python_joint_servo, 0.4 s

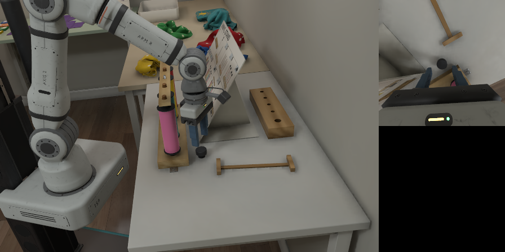R joints -16 10 117 0 52 -155, 470 113 71, 1 0 -100, -17 -99 0, 51. Torso joints 332. Camera 734 -673 623, -30 80 -53, 95 29 -9
arm.servo_j([-0.272, 0.175, 2.048, -0.005, 0.912, -2.697])
arm.gripper.move(0.051)
torso.move(0.332)

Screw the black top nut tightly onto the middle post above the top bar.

arm.servo_j([-0.272, 0.218, 2.088, -0.005, 0.831, -2.695])
